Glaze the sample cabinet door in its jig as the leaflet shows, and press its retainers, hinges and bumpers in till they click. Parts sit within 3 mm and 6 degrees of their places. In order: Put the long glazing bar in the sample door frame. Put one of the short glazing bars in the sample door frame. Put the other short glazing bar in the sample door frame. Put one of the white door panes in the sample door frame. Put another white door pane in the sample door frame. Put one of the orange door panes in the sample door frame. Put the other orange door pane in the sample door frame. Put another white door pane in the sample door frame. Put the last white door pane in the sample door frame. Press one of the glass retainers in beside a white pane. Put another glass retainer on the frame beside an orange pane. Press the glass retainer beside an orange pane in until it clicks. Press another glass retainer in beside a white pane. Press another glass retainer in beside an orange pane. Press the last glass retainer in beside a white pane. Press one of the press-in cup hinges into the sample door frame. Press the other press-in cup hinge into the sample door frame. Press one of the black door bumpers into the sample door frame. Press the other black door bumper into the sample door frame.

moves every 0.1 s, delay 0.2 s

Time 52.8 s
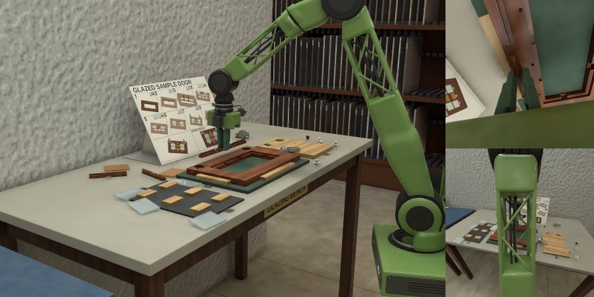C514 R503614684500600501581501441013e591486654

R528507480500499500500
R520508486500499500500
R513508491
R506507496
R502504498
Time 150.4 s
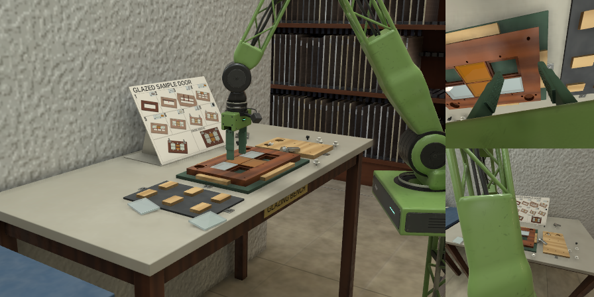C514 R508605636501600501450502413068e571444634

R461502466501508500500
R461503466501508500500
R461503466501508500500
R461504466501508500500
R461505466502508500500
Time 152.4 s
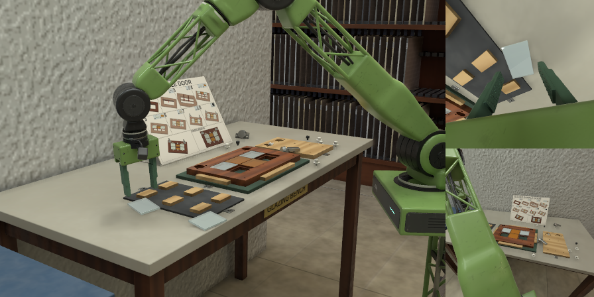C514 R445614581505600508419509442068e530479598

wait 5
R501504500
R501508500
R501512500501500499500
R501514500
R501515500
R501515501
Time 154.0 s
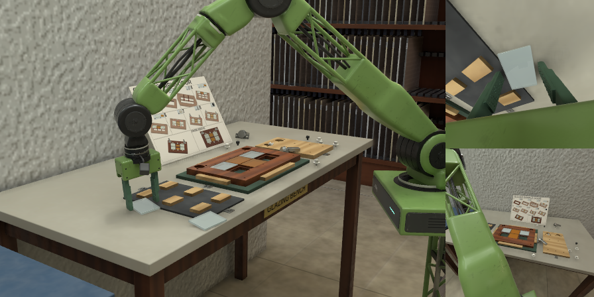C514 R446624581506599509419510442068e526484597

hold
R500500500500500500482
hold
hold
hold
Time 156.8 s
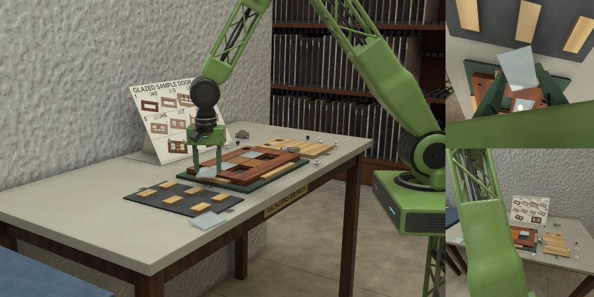C514 R490614626503600502402503518056e553455627

R533502533500517501500
R530502530500515501500
R524503525500512501500
R518503518500508500500
R512503512500505500500
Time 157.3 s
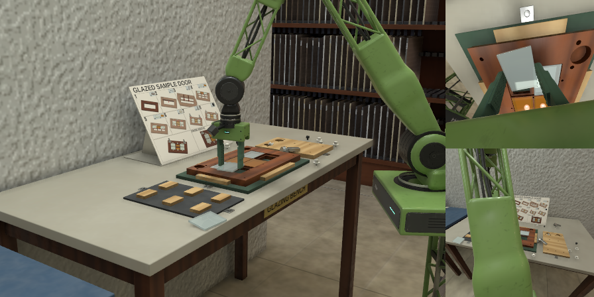C514 R507615643501600500412501548056e561450638

R507502507500503500500
R504502504
hold
hold
hold
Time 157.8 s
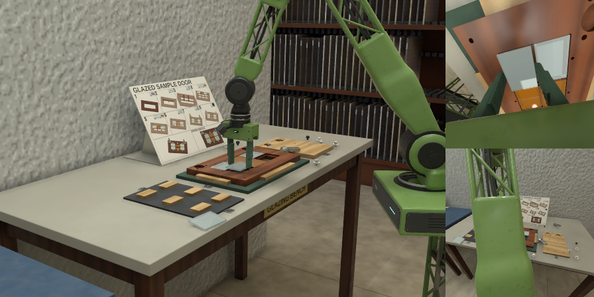C514 R514617649500600500417500556056e563449643

hold
hold
R500500500
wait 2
R500501500
R500502501
R499502501500501500500
R500502500
R500503500
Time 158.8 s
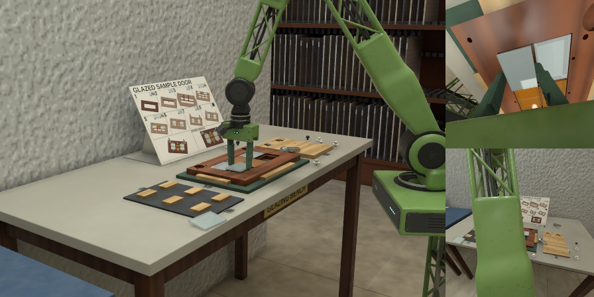C514 R514617650500600500417500556056e562449643

R500503500
R500502500
R500501500
hold
hold
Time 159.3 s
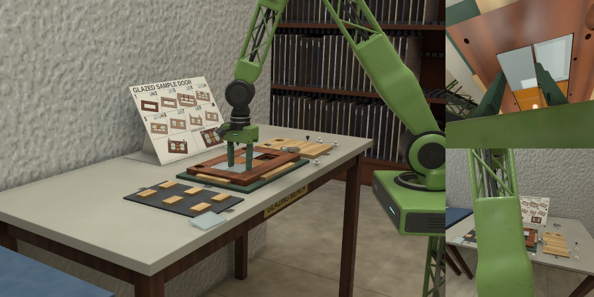C514 R514619650500600500418500557056e561450643

hold
R500500500500500500510
R500500500500500500506
hold
hold
hold
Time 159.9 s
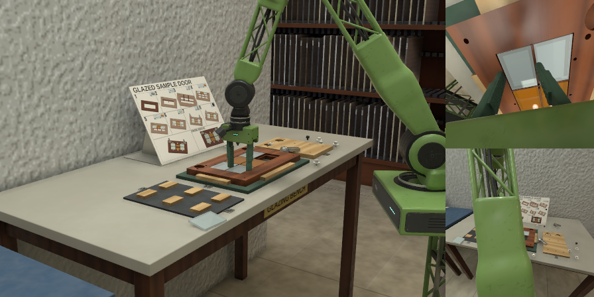C514 R513619650500600500418500557062e561450643

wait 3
R500495500
R500489500
R501483500
R500482500
R500488500
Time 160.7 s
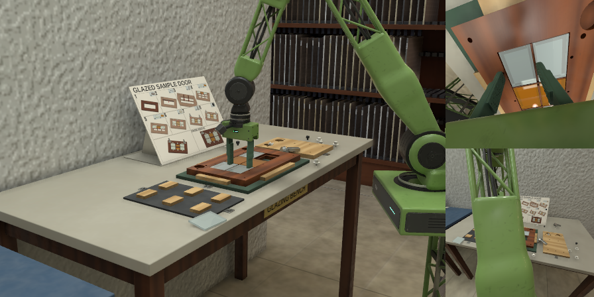C514 R514615650500600500418500557062e563449643

hold
hold
hold
B500500501
B502504509
B506510524
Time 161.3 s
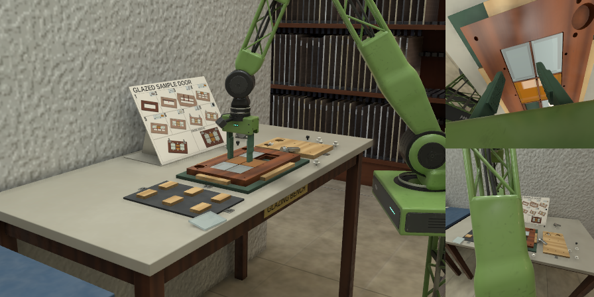C514 R514611650500600500418500557062e567446642

B511516541
B514522555
B517525564
B520525567
B520524565
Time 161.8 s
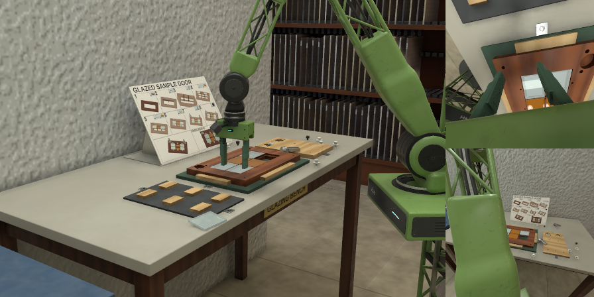C514 R508612626500600500412501548062e562446624

B519520558
B516515547
B511510532
B505504515
hold
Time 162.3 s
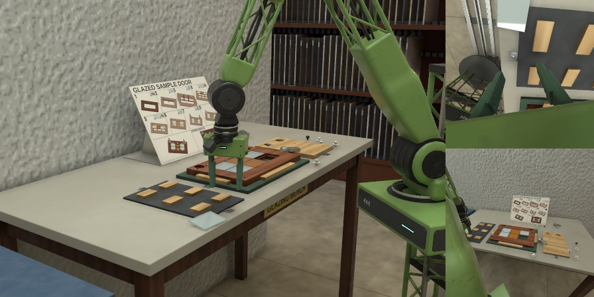C514 R502612578501600500404500526062e555446588

hold
hold
hold
hold
R500496499500498500500
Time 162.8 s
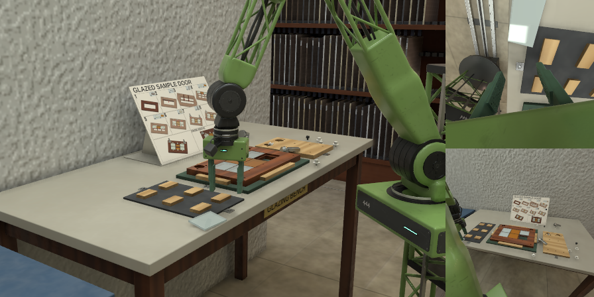C514 R502611573500600500403500524062e555446585

R499493499501495500500
R498491496501491501500
R496493493502487501500
R495494491502484501500
R494497490502483500531
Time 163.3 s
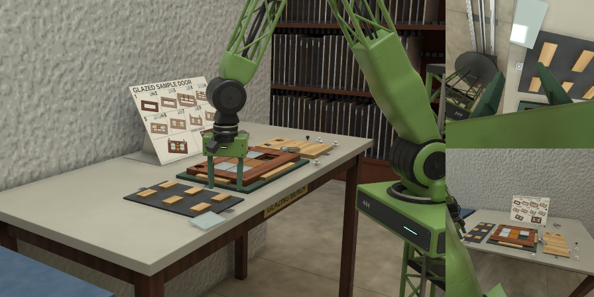C514 R502609571500600501401499514062e557445584

R494499490503482501500
R493500490503482501500
R494501490502482501500
R494502490502482501500
R494503490502482501500
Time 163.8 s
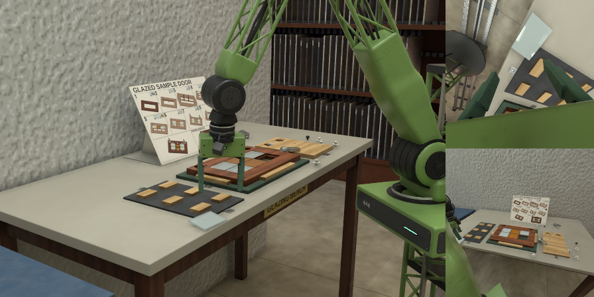C514 R498607566497600505402498481093e558445580

R494503490502482501500
R494504490503482501500
R494504490503482501500
R494505490502483501500
R494505490502483501500
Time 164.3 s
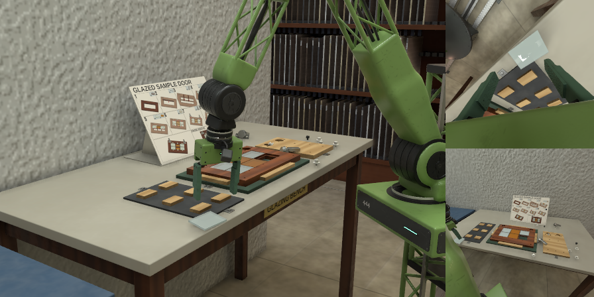C514 R495609560493599509414498448093e556447575

R495505491502485501500
R495506493502488501500
R497505495501491500500
R498504496500493500500
R499502498500496501500
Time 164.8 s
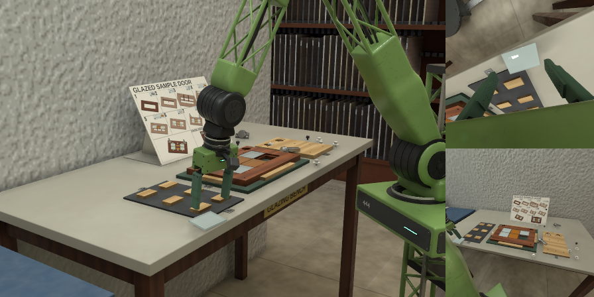C514 R492612556489599510432500427093e554449571

hold
R500501500500499500500
hold
hold
hold
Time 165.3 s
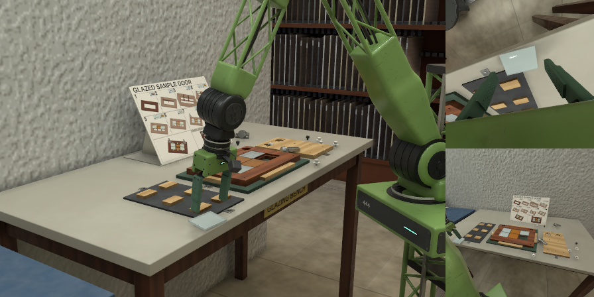C514 R492613555488599509436500423093e553450570

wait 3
R499504500
R499508501501501500500
R499511501
R499513500
R498515501
R498516502
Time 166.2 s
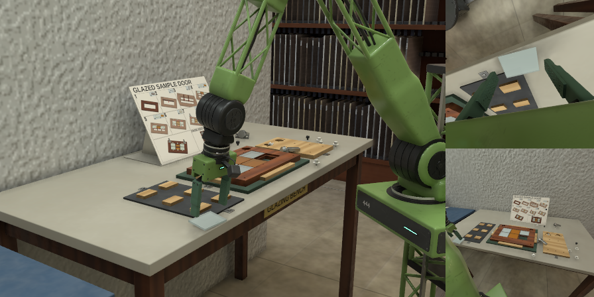C514 R491617555488599510435500424093e550452569

R499513502
R499510501
R499506501
hold
R500501500
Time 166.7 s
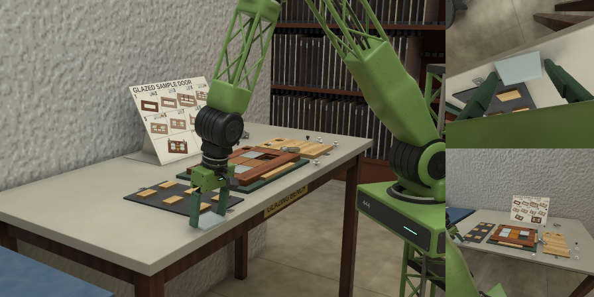C514 R491624556488599510435500424093e544456567

R500500500500500500482
hold
R500500500
hold
hold
hold
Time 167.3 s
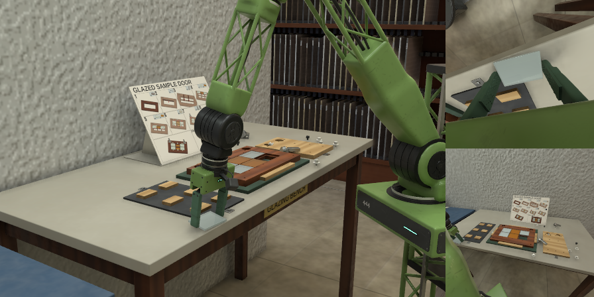C514 R490624556488599510435500424083e544457567

hold
R500500500500500500504
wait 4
R500495500
R500489500
R501480500
R500475500
R500476500
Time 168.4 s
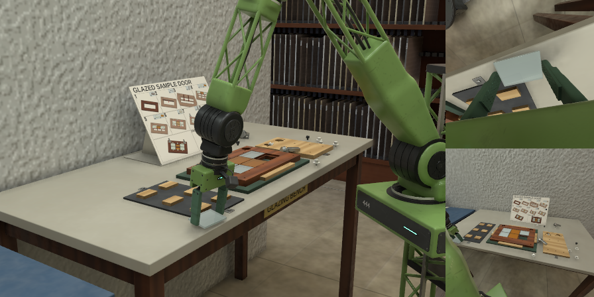C514 R490622556488599510435500424082e545455568

R500482500
R500491500
R500497500
hold
hold
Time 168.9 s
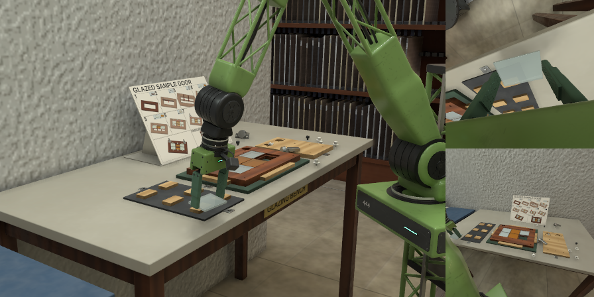C514 R491612556488599510435500424082e553450571

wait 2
B501501496
B503502491
B505504484
B507506477
B510508471
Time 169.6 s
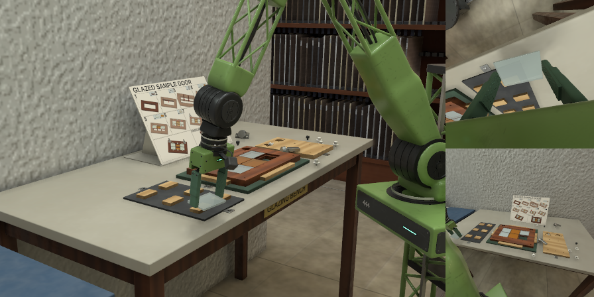C514 R489612558488599510434500425082e552450571

B512510465
B514512459
B516515453
B517518447
B519521443
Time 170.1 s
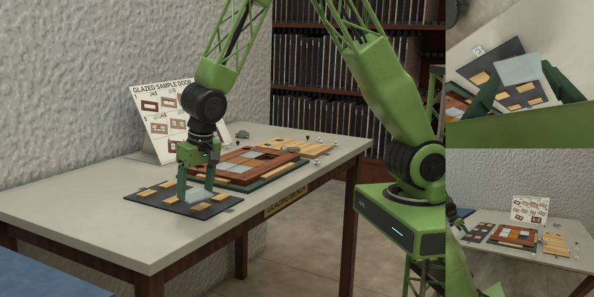C514 R481612571490599511426500433082e545450578

B521524438
B521528433
B521531429
B522534426
B521538424
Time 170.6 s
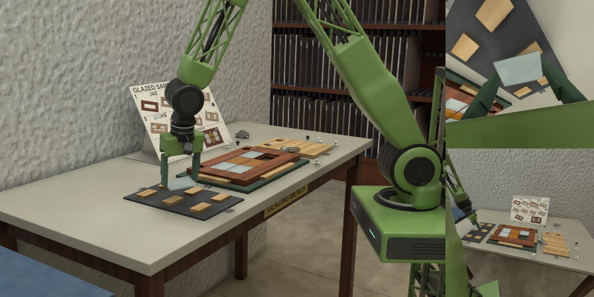C514 R469612596493599513413500451082e533450588

B519541421
B518544419
B516546417
B513548416
B509549415
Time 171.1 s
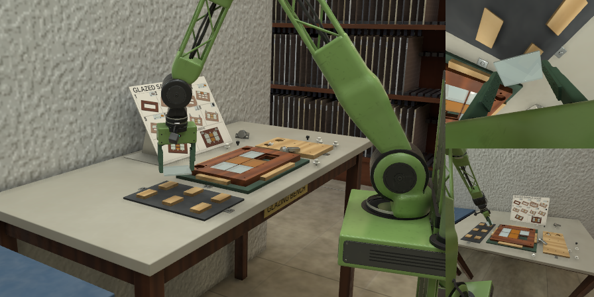C514 R465612627497599515402500478082e524450600

B506550415
B504550416
B500549417
B497546419
R500499500 B495544421
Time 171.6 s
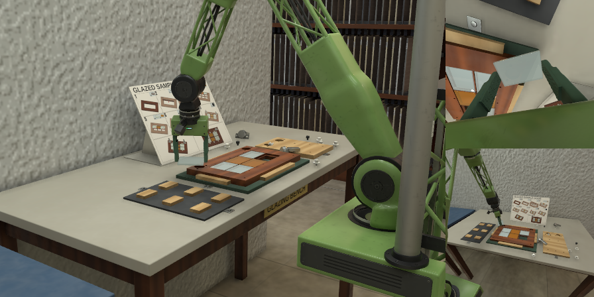C514 R476612652502599515401500510082e524450609

B492542424
B490539427
B489535430
R500500500 B488532434
B488528439
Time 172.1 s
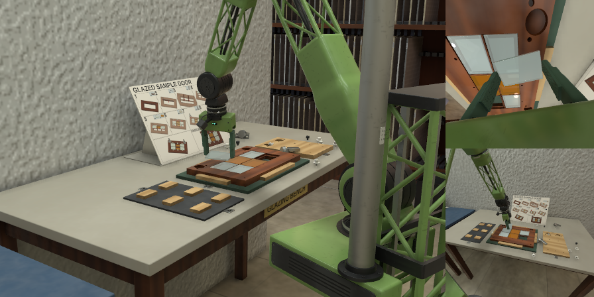C514 R500612668506599514408500539082e532450612

B488525444
B488521449
B489518454
B490515460
B491512466
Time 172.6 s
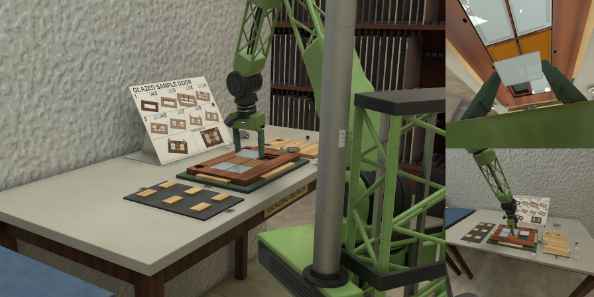C514 R525612673509599512419500559082e544450611

B493509472
B495507479
B496505486
B497502492
hold
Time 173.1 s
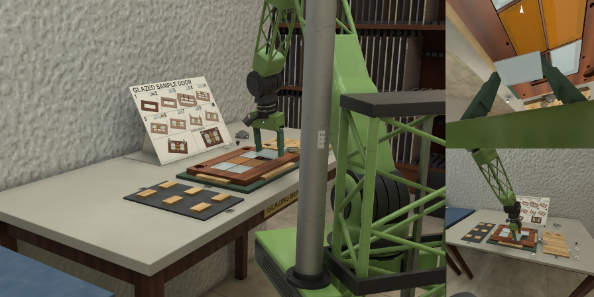C514 R540612673510599511427500568082e552450610

hold
hold
hold
hold
R500497500500498500500
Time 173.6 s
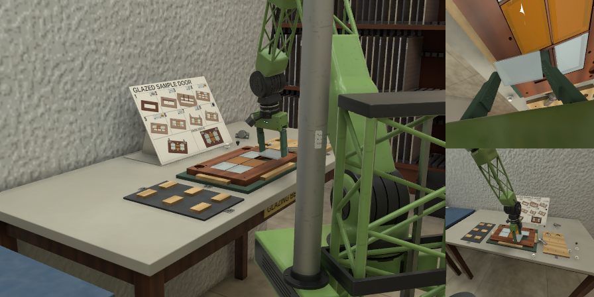C514 R542612673511599511428500569082e553450609

R500495501500495500500
R499494502499491500500
R499495503498488500500
R499496504498485500500
R499497505498484500500
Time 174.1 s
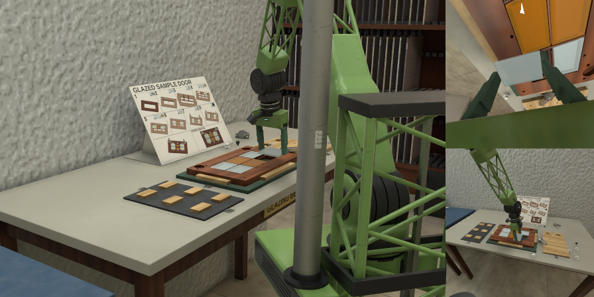C514 R542610674510599511421501562082e554449608

R498498505499483500500
R498499505499483500500
R499500505498483500500
R499502506498483500500
R498502506498483500500
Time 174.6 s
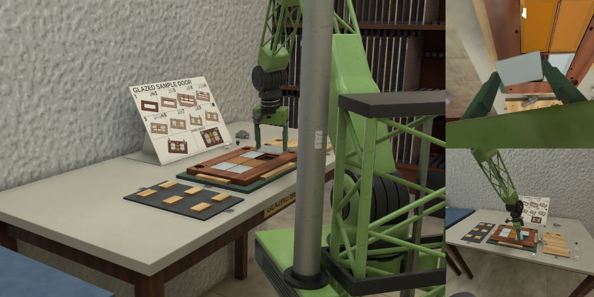C514 R541608676506599511406502534082e555449608

R498501505498483500500
R498501505499483500500
R498502504499483500500
R498503504498483500500
R499503505498482500500
